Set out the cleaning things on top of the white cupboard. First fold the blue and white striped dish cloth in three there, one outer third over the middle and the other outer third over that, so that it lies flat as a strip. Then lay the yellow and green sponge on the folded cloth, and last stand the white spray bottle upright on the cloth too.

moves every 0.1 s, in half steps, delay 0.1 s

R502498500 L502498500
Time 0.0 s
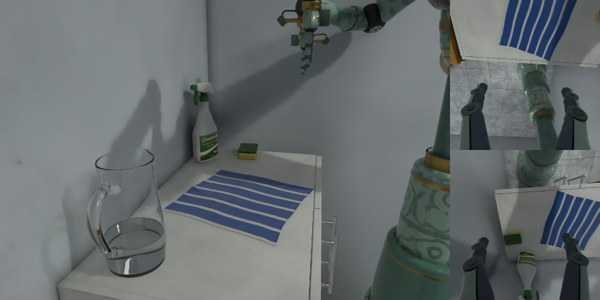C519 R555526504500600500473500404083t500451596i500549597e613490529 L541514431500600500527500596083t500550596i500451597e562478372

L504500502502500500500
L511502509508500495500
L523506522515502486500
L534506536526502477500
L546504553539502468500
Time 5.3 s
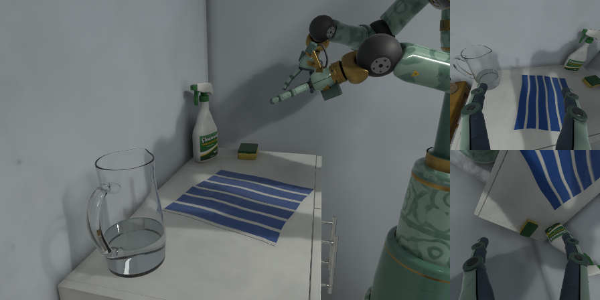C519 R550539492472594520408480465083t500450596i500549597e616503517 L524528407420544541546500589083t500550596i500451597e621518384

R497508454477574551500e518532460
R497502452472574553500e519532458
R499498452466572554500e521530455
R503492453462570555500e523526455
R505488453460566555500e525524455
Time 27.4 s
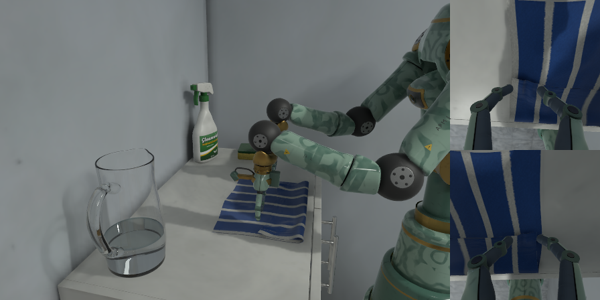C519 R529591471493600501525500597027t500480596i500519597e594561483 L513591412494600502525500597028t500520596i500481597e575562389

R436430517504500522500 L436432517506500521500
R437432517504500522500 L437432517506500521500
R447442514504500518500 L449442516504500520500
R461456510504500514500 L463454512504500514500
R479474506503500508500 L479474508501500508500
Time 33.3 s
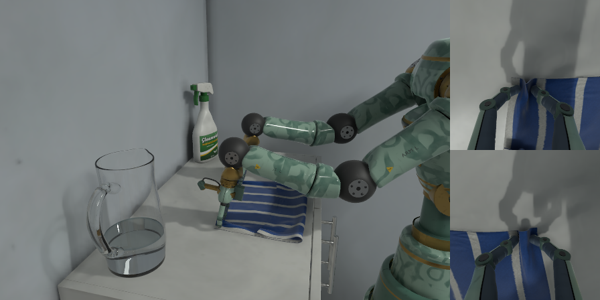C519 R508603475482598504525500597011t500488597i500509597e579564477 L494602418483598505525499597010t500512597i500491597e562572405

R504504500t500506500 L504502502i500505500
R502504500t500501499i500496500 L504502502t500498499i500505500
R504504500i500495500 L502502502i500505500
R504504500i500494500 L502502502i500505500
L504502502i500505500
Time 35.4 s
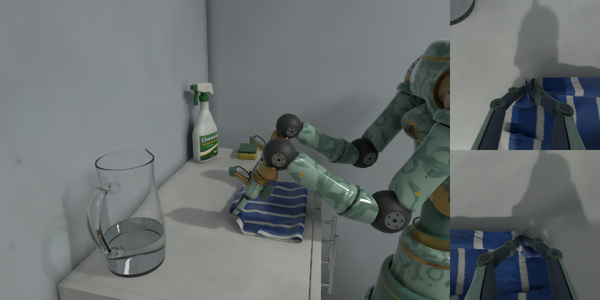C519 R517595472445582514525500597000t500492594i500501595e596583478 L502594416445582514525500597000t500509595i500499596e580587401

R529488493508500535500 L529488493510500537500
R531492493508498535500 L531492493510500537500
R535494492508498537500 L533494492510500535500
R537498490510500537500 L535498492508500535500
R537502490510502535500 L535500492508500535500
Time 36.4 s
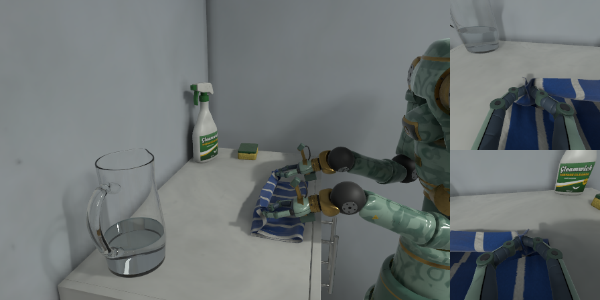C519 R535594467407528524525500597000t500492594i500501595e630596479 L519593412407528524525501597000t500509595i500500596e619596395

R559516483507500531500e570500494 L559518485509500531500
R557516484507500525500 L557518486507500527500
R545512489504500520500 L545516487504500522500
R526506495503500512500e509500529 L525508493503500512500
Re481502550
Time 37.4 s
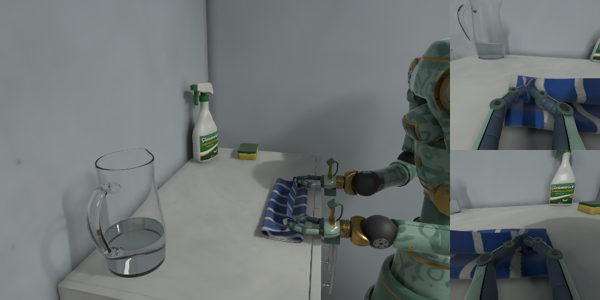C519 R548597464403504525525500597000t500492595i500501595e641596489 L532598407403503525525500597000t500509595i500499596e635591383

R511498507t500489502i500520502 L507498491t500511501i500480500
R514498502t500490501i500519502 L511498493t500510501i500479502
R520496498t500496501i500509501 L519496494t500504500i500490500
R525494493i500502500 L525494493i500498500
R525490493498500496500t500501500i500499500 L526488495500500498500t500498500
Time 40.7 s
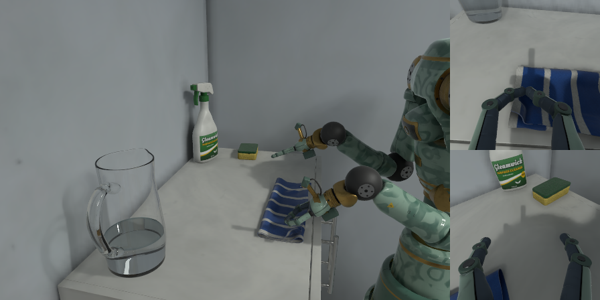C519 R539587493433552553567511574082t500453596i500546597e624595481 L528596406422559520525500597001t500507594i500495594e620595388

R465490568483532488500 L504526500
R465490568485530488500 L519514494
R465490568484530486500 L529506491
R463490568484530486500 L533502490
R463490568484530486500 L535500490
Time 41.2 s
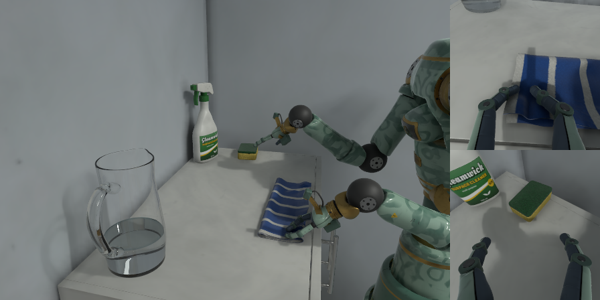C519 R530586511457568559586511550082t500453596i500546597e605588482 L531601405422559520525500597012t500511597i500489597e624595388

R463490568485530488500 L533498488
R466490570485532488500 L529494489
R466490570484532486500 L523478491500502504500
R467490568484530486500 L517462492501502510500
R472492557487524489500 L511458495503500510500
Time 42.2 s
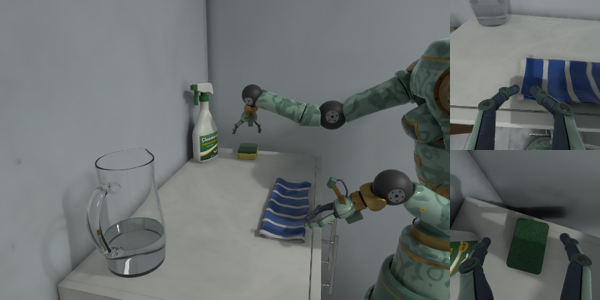C519 R516583537495585553599500510082t500453596i500546597e578558495 L539592401418553521525500597012t500511597i500489597e633592384

hold
R506518495500504502500 L496494478
R507538489500508502500 L487486455500500498500
R507550487500508500500 L481482434500500496500
R507554491500508500500t500504500i500494500 L477478422498500496500
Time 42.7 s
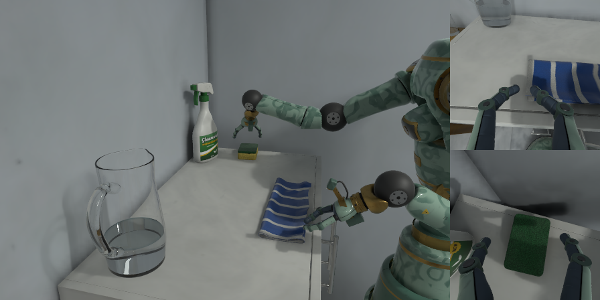C519 R517589535496585553600501507082t500453596i500546597e578560494 L537591395418554521525500597012t500511597i500489597e631591380

R506550495t500513500i500488500 L475476416498502496500
R504542498i500488500 L475476418500502496500
R504532500t500510500i500489500 L478478430500500496500
R504522502t500506500i500488500 L484482445
R504512502t500505500i500489500 L493490471
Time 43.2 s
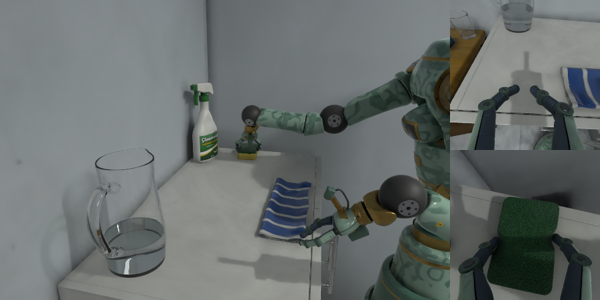C519 R517600534497585553600501504059t500465596i500535597e579561494 L530585375421557521526500597012t500511597i500489597e624585364

Rt500505500i500495500 L499496490
Rt500507500i500495500
Rt500508500i500494500
Ri500494500
Rt500497500
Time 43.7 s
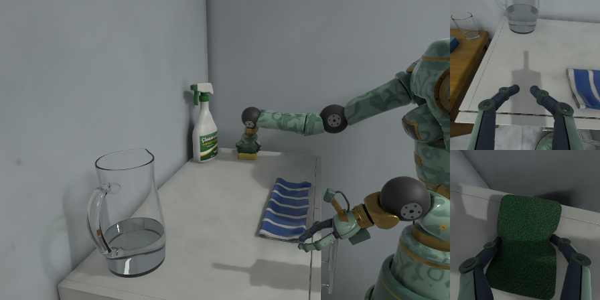C519 R517601534497585553600501504052t500469596i500533596e579561494 L530585372421557521526500597012t500511597i500489597e622584362

R504502502
Ri500494501
Rt500502500i500498500
Rt500508500i500491500
Rt500513500i500483499
Rt500515499i500479498
hold
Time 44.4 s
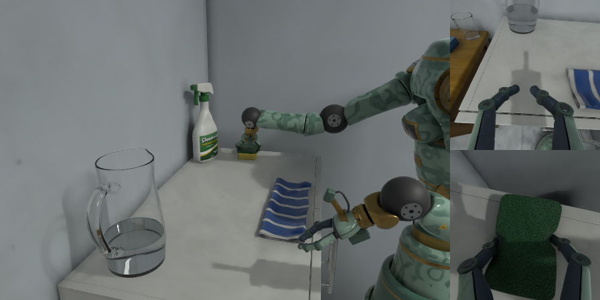C519 R517601534497585553600501504052t500468596i500531596e579561494 L530585372421557521526500597012t500511597i500489597e622584362

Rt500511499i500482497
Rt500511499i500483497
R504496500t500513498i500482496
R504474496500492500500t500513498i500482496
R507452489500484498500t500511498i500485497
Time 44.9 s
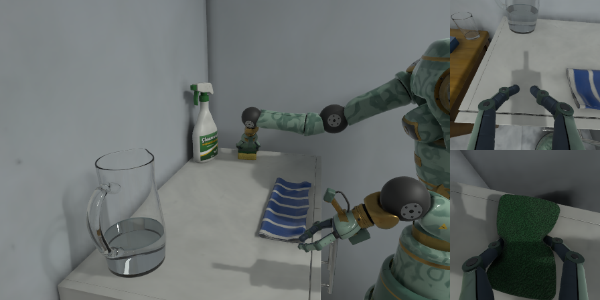C519 R517600534498585553600501504038t500474596i500523596e579561494 L530585372421557521526500597012t500511597i500489597e622584362

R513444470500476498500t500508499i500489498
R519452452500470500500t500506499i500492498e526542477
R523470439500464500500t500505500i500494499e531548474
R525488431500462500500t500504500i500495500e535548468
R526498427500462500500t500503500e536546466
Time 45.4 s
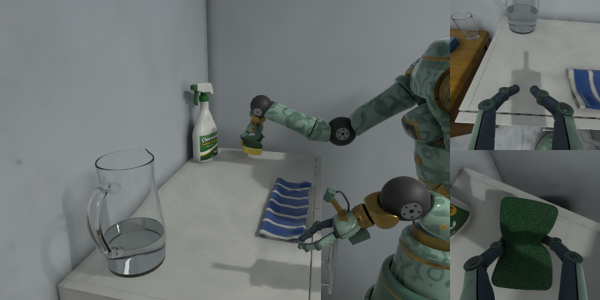C519 R520590525486585551596500527036t500476596i500523597e585571489 L530585372421557521526500597012t500511597i500489597e622584362

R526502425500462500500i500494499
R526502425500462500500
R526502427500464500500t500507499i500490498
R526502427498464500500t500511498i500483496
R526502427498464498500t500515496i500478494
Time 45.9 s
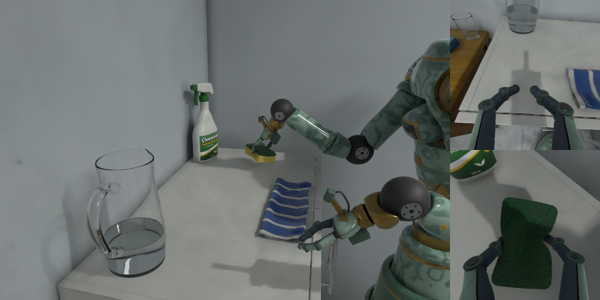C519 R526590505469585544581500558042t500474597i500526597e595582480 L530585372421557521526500597012t500511597i500489597e622584362

R526502427500462500500i500478494
R526502427500462500500t500510498i500485497e532520482
R526502427500462500500t500506499i500490498e530516485
R526502427500464500500t500505500i500493499e528514483
R524502427500464500500t500504500i500494499e527512489
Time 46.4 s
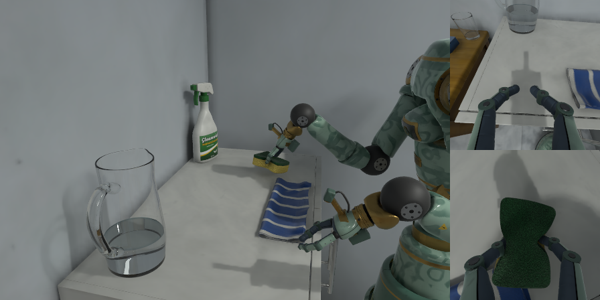C519 R532591485457585530557500582032t500477596i500520597e604587473 L530585372421557521526500597012t500511597i500489597e622584362

R524502427500462500500t500504500i500495499e521510506
R526502429500462500500t500504499e519510506
R527506431500464500500i500494499e518508498
R521508437500466500500t500504499i500494499
R519512450498468500500
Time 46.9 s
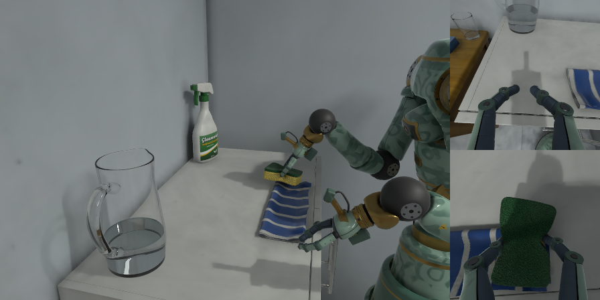C519 R538592465449585514526499597040t500474597i500525597e610590472 L530585372421557521526500597012t500511597i500489597e622584362

R514520466498480500500t500508499i500489498e511506509
R510530479t500513498i500482496e508506519
R505532491t500516497i500477494e508504517
R504526498
R502516500500500500500t500509498i500485497
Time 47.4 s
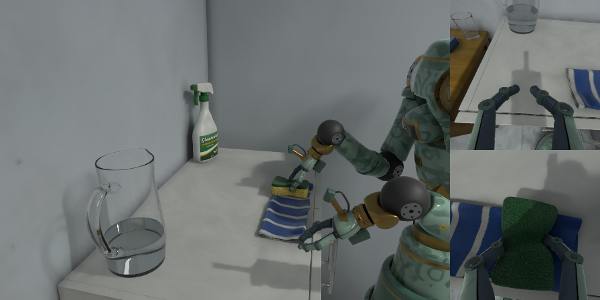C519 R541598456447585506511500599035t500477596i500523597e614592475 L530585372421557521526500597012t500511597i500489597e622584362

R502508502t500506499i500490498
Rt500504499i500492499
Rt500504499i500494499 L502498502
Rt500504500i500494500
Rt500504500
Rt500504500i500493500
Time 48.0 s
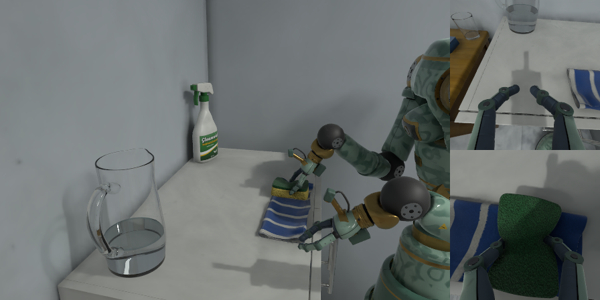C519 R541599455447585506511500599039t500475596i500525597e614592475 L530585372421557521526500597012t500511597i500489597e622584362

hold
R502498502
Rt500506499i500490498
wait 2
Ri500490499
Rt500505500i500492500
Rt500498501i500499501
Rt500490500i500508500
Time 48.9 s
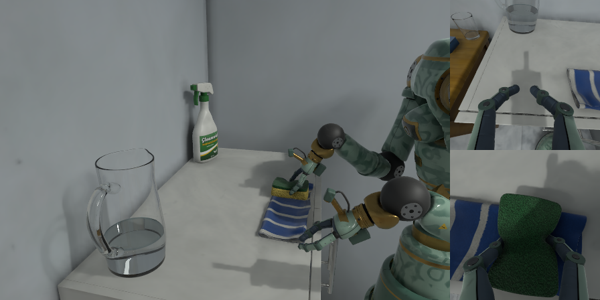C519 R541599455447585506511500599042t500474597i500527597e614592475 L530585372421557521526500597012t500511597i500489597e622584362

Rt500488500i500511500
Rt500490499i500510499
Rt500493499i500507499
Rt500497499
Rt500500499i500501500
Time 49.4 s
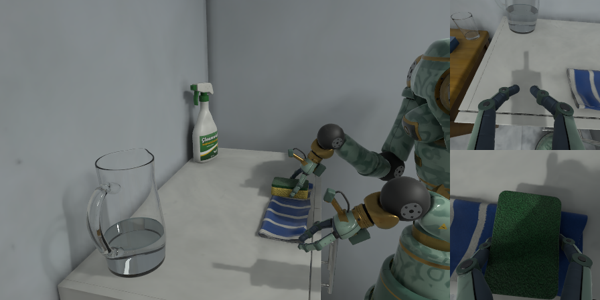C519 R541599455448585506511500599069t500459596i500540597e614592475 L530585372421557521526500597012t500511597i500489597e622584362

Rt500498500i500503500
R500496502i500502500
hold
R502496502
hold
R502498502
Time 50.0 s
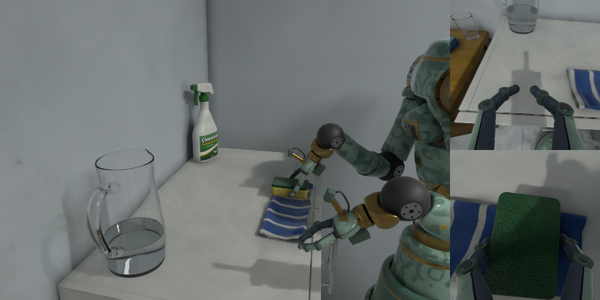C519 R541599456448585506511500599074t500457596i500542597e614592475 L530585372421557521526500597012t500511597i500489597e622584362

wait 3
R502498502
hold
hold
R506472501503502508500
R506444503504502516500t500505500i500494500
R494428523505504526500t500507500
R479428547506504532500
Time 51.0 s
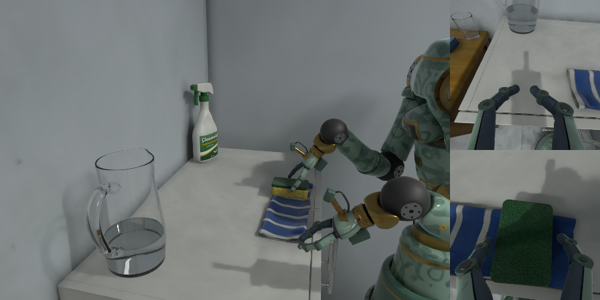C519 R541593456443582508512499599073t500458596i500542597e614592475 L530585372421557521526500597012t500511597i500489597e622584362

R463440568506506534500i500494500e481494544
R450452580506506532500i500496500
R447460584507506531500
R447462584507504531500t500502500
R447460586506504532500t500501501i500495501
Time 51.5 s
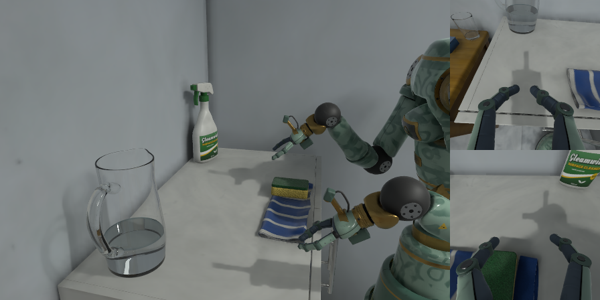C519 R530578473423562515518498598059t500464596i500534596e609590485 L530585372421557521526500597012t500511597i500489597e622584362

R447460586506506532500t500506501i500488500e485486550
R447462586506506532500t500501500i500496500e485484548
R447462586506506532500i500503500e483482544
R447460584506506532500e482480538
R447460584507504531500
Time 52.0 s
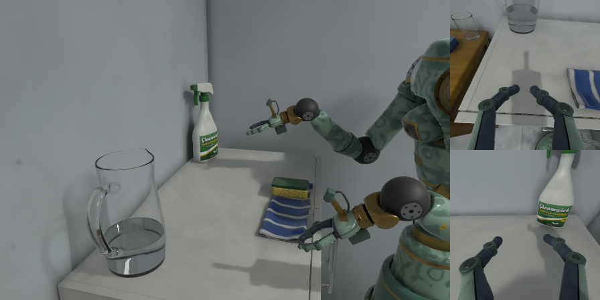C519 R515568496410536522523498597050t500467596i500528597e605587497 L530585372421557521526500597012t500511597i500489597e622584362

R445460585507504531500
R447462584506506532500
R456468571505504528500
R468474556504504522500
R483484532
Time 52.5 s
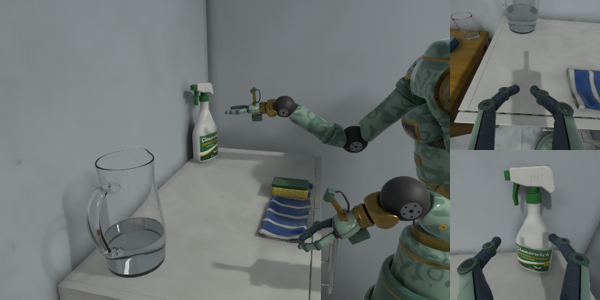C519 R500558518404509528528499596056t500466596i500533597e599580504 L530585372421557521526500597012t500511597i500489597e622584362

R497492510500500504500
R502498500
hold
hold
hold
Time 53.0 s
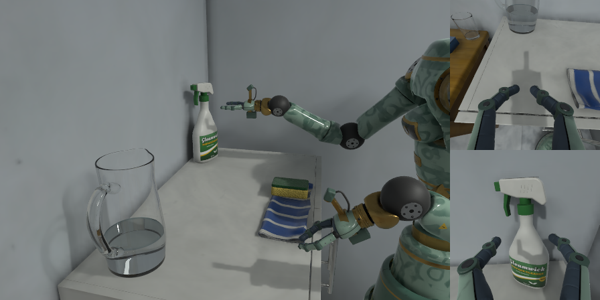C519 R498556522404504528528500596056t500466596i500533597e597578505 L530585372421557521526500597012t500511597i500489597e622584362

R488502503
R471506507
R455508511
R447508514
R445504516
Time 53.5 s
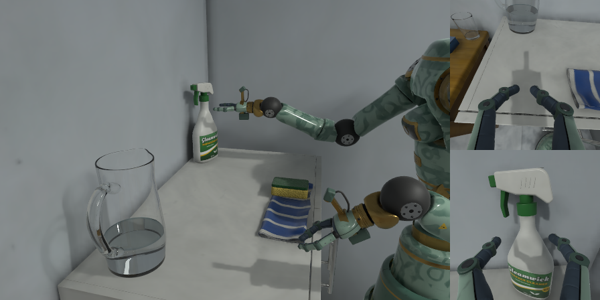C519 R490558523404504528528500596056t500466596i500533597e593575504 L530585372421557521526500597012t500511597i500489597e622584362

R447500516
R453498513500502502500
R459496511
R468498506
R478498500
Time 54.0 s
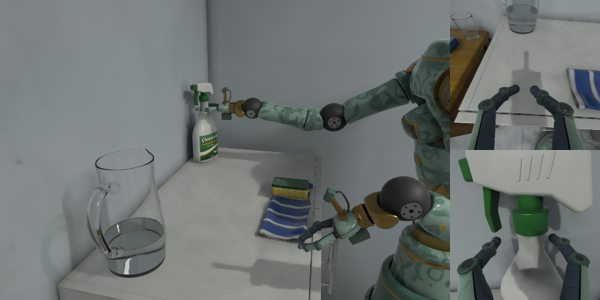C519 R477558526404503529529500596056t500466596i500533597e581561500 L530585372421557521526500597012t500511597i500489597e622584362

R490498497
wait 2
R506498501
Rt500501500
Rt500509503i500497502
Rt500525504i500489505
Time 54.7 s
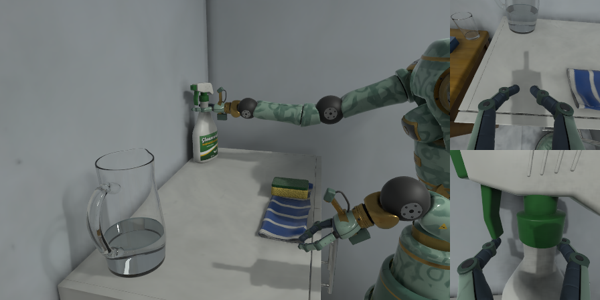C519 R474559526404503529529500596056t500466596i500533597e577555498 L530585372421557521526500597012t500511597i500489597e623584362

Rt500540500i500480506
Rt500549490i500478504
Rt500540485i500480502
Rt500525488
Rt500528483i500475499
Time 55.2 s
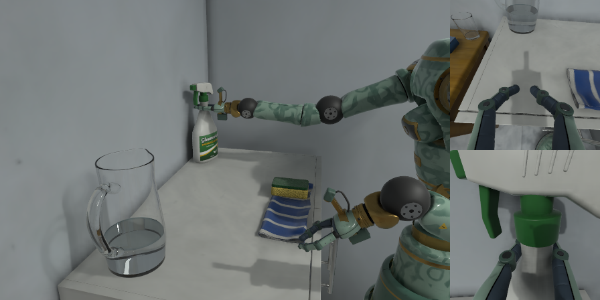C519 R474559526404503529529500596018t500501601i500530603e577555498 L530585372421557521526500597012t500511597i500489597e622584362

Rt500530481i500467499
Rt500532479i500464499
Rt500533477i500462497
R506496503t500535474i500460496
R506480501500498500500t500536473i500455495
